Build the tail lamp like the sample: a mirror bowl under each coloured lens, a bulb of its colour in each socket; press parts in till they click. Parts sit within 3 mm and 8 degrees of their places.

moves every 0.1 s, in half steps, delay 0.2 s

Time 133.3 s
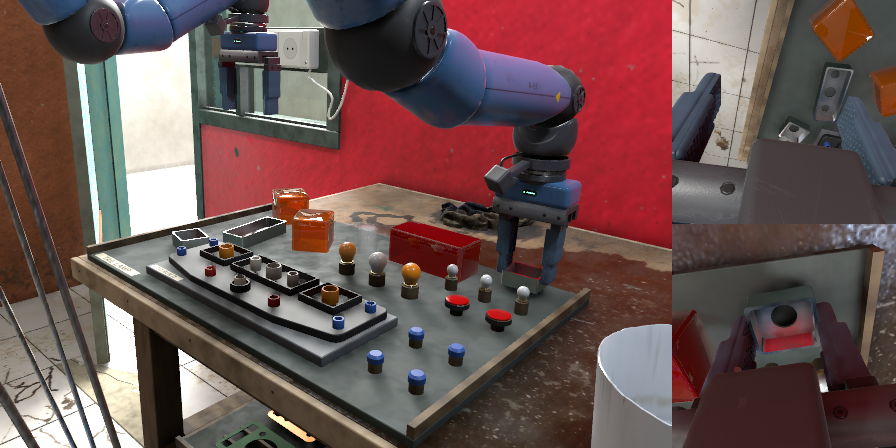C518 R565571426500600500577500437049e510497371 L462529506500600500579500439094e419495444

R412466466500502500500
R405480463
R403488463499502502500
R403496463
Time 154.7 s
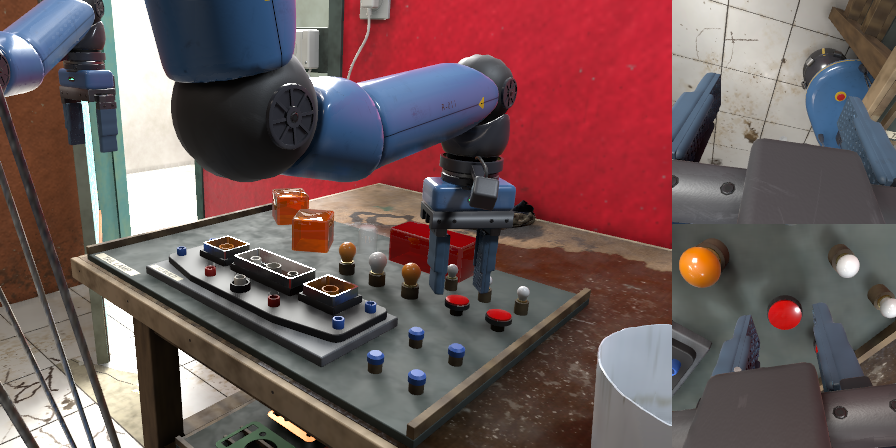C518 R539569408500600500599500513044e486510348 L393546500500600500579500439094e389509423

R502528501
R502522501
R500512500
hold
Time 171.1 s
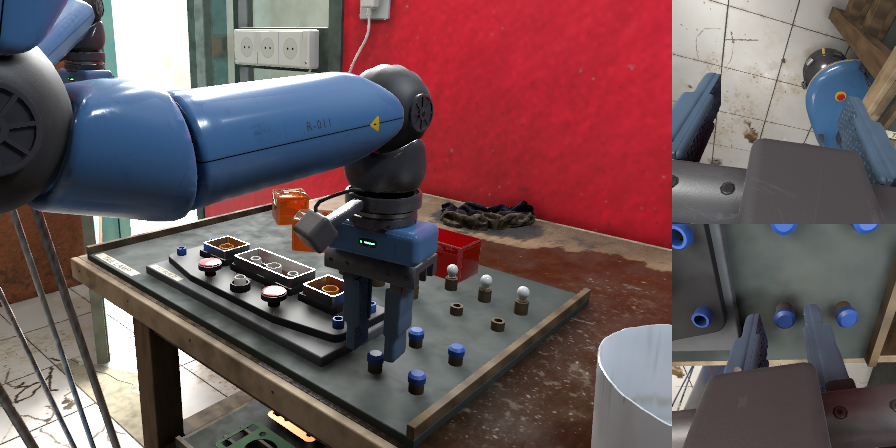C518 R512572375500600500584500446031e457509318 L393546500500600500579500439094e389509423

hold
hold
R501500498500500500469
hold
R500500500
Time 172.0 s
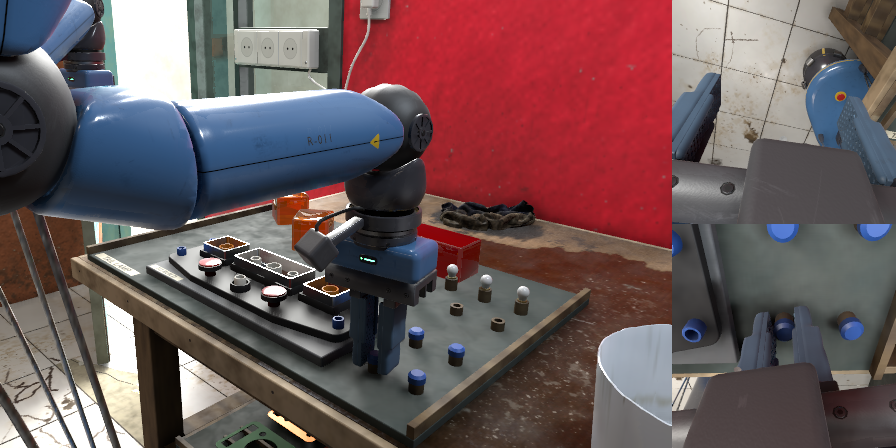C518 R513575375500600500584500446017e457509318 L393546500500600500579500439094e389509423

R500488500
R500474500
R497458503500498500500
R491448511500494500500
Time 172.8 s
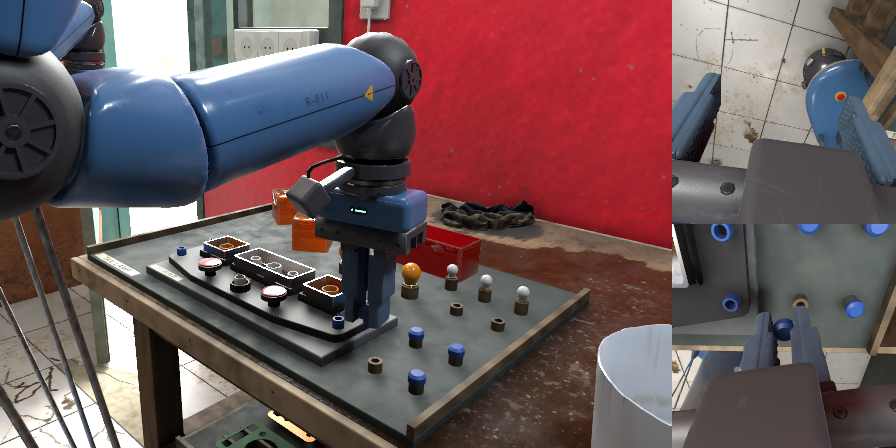C518 R509564379501600500588499452015e458509317 L393546500500600500579500439094e389509423

R481514525502490501500
R492514510502496501500
hold
R500502500
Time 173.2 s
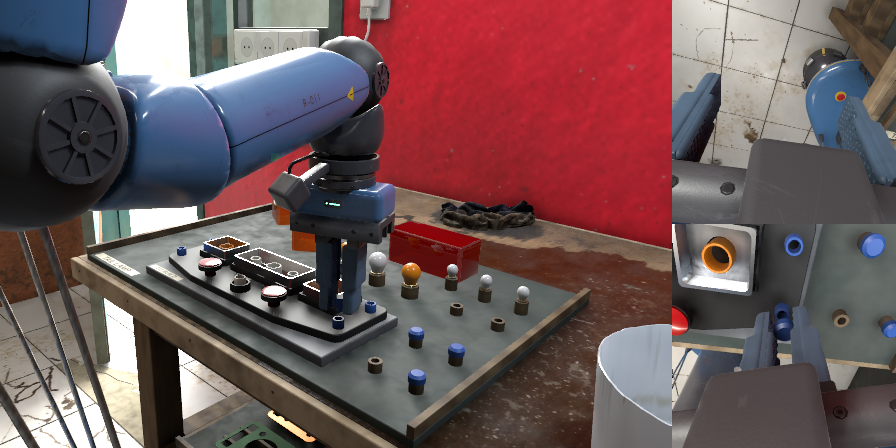C518 R503566386500600500592500461015e464510317 L393546500500600500579500439094e389509423

hold
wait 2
R500502500
R500506500
R500510500
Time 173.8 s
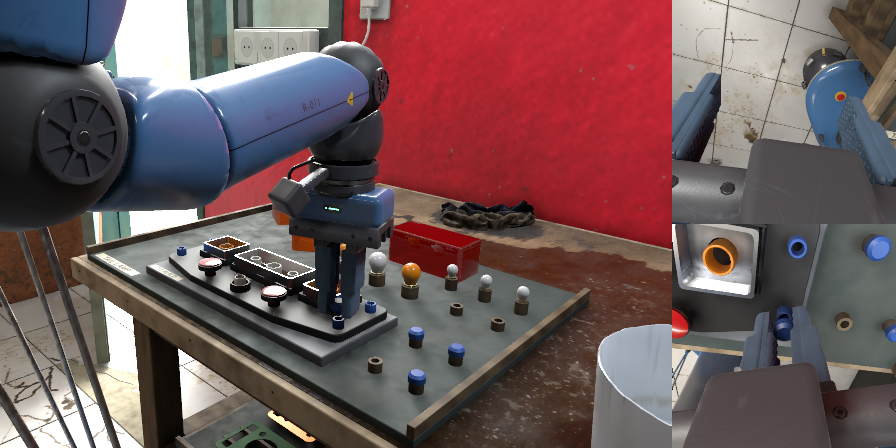C518 R503567387500600500592500462015e464510317 L393546500500600500579500439094e389509423

R500512500
R500514500
R500516500
R500516500
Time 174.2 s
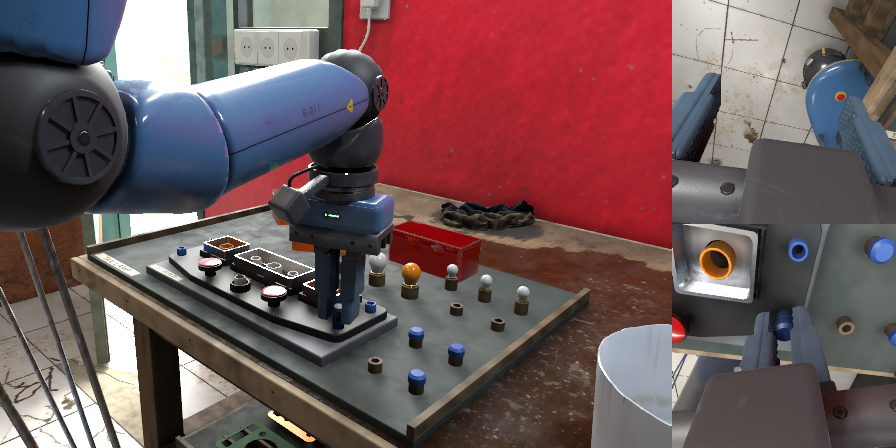C518 R503569387500600500592500462015e464510317 L393546500500600500579500439094e389509423

R500522500
R500526500
R500528500
hold
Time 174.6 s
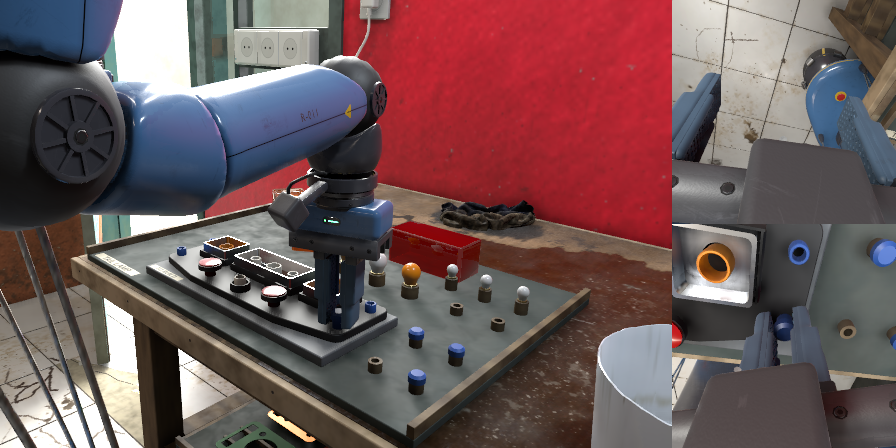C518 R503570387500600501592500461015e464510317 L393546500500600500579500439094e389509423

hold
hold
R500520500
R500512500499500502510
R500506500500500500505
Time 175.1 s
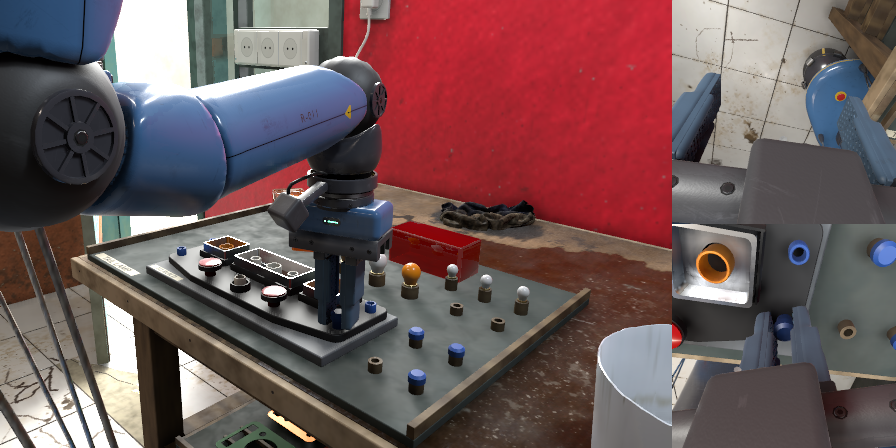C518 R503570387500600500592500461015e464510318 L393546500500600500579500439094e389509423

R500504500500500500509
hold
R500502500
hold
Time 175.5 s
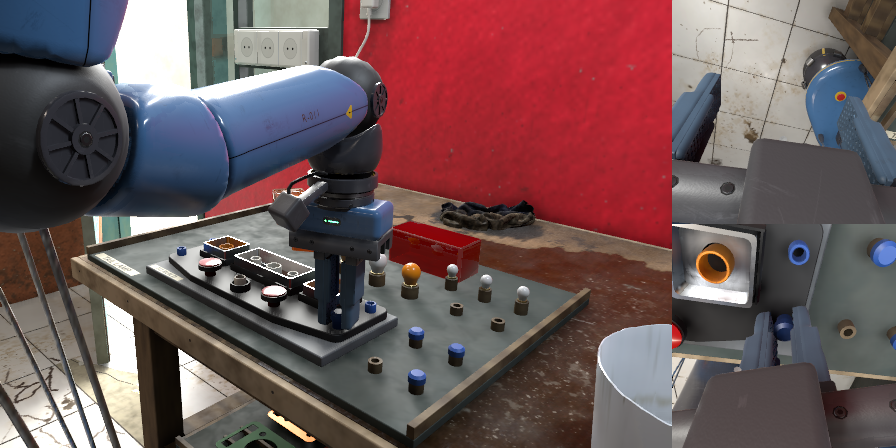C518 R503570387500600500592500461021e464510317 L393546500500600500579500439094e389509423

R500498500500500500507
R500488500
R500476500
R501466498
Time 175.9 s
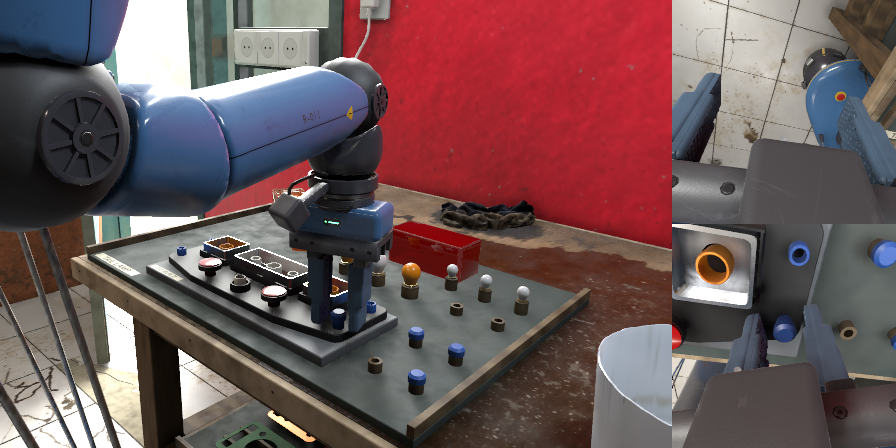C518 R503570387500600500592500461031e464510317 L393546500500600500579500439094e389509423

R504460495500502500500
R516468483500508500500
R530482465500516500500
R545492447500526500500
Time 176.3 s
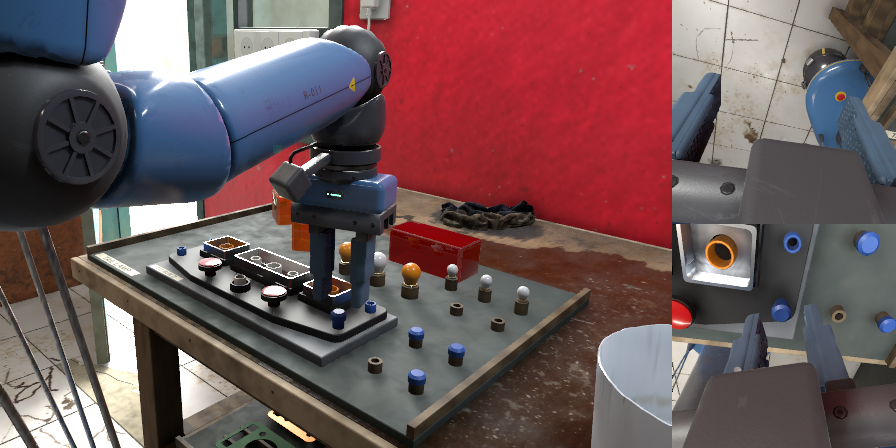C518 R504563386500600500592500461031e463510317 L393546500500600500579500439094e389509423

R553500438500530500500
R556508436498530499500
R551514443498528499500
R538526459498520499500
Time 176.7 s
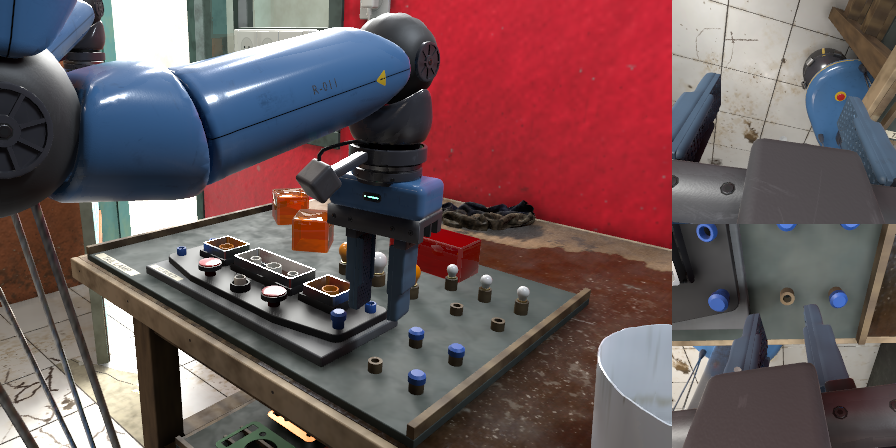C518 R514561374500600501582501443031e458509318 L393546500500600500579500439094e389509423

R523536475498512499500
R509532489
R502520496501502498500
R500510500
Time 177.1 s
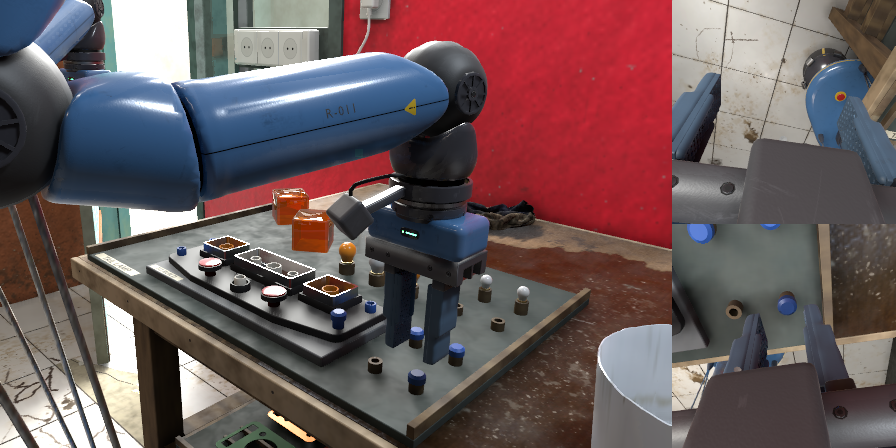C518 R521567366499600500574500433031e455509323 L393546500500600500579500439094e389509423

hold
hold
hold
R503514499
R504526500
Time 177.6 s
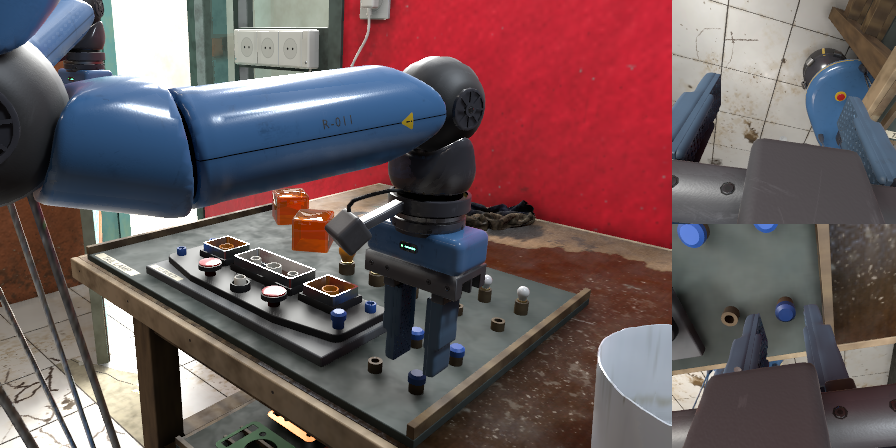C518 R521569366500600500574500432031e454509322 L393546500500600500579500439094e389509423

R502528501
R500522500
R500512500
hold
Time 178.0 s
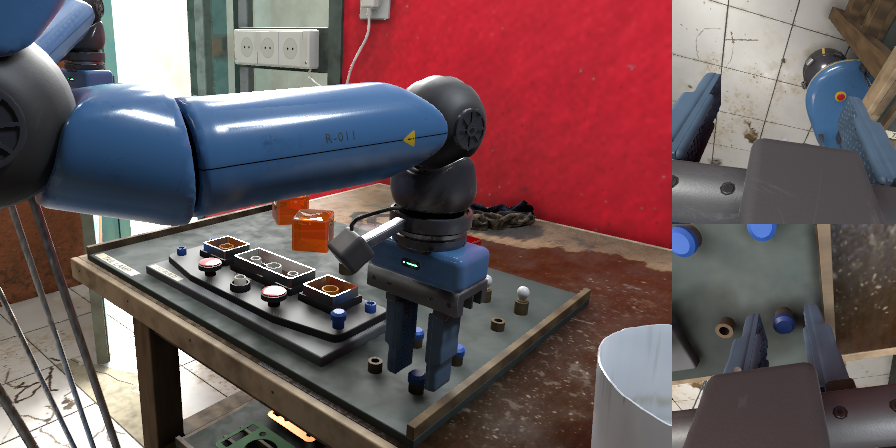C518 R522573366500600500574500432031e455509323 L393546500500600500579500439094e389509423

hold
R498500499500500500469
hold
hold
hold
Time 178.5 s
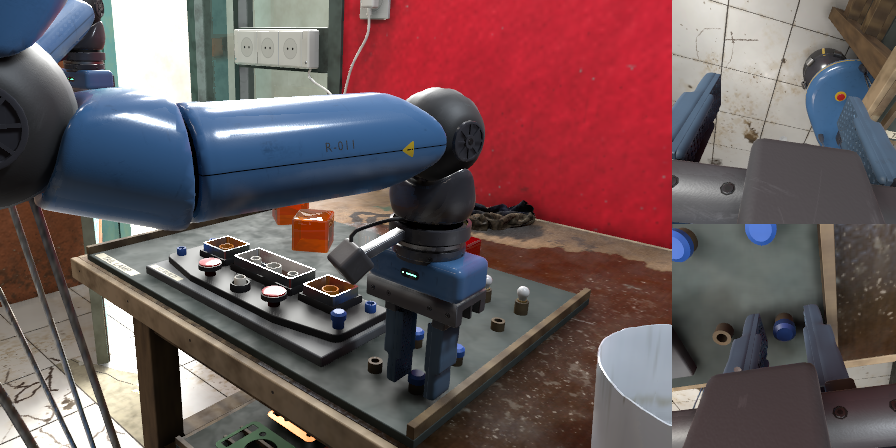C518 R522575366500600500574500432031e455509323 L393546500500600500579500439094e389509423

hold
hold
R500496500
R500486500
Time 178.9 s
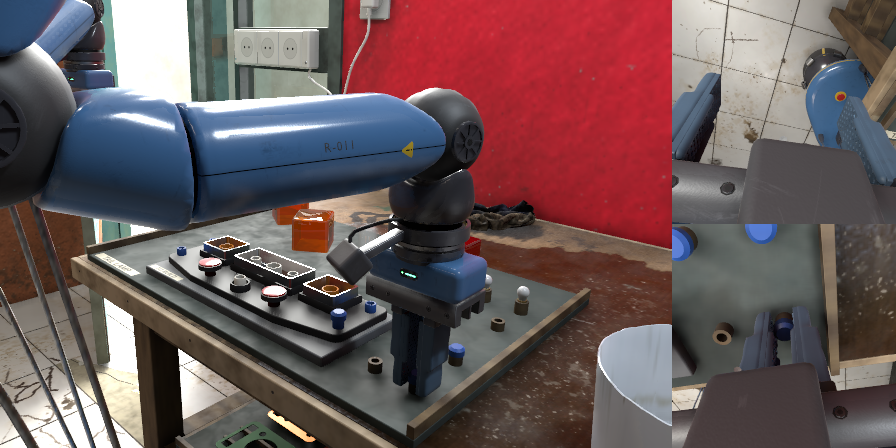C518 R522575366500600500574500432015e455509323 L393546500500600500579500439094e389509423

R499472502
R487460512500502500500
R471456529500504500500
R450464549500506500500
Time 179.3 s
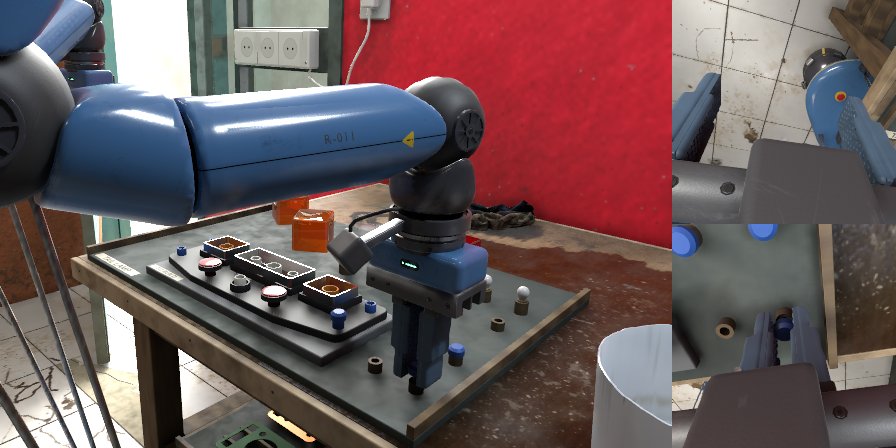C518 R522572366500600500574500432015e455509323 L393546500500600500579500439094e389509423

R434474562499510502500
R426486569501510503500
R425494573502510501500
R427496574502510501500
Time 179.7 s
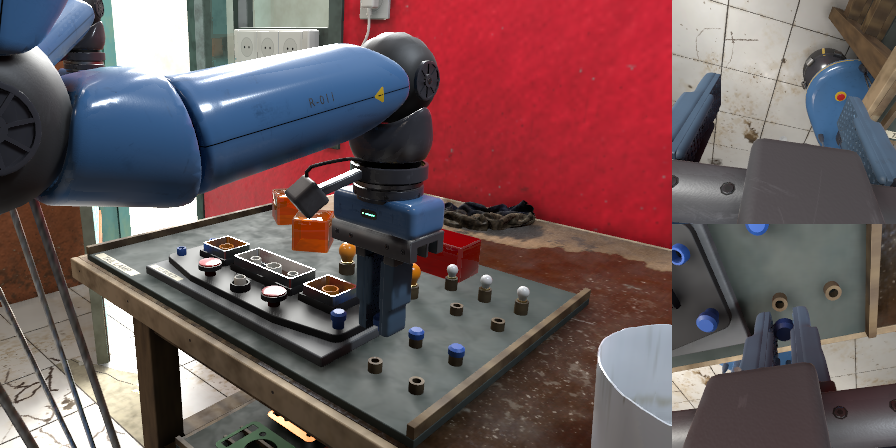C518 R511564376501600499570499429015e458509317 L393546500500600500579500439094e389509423

R425498573501510503500
R426500571501510503500
R425500573501510503500
R425502573499510502500
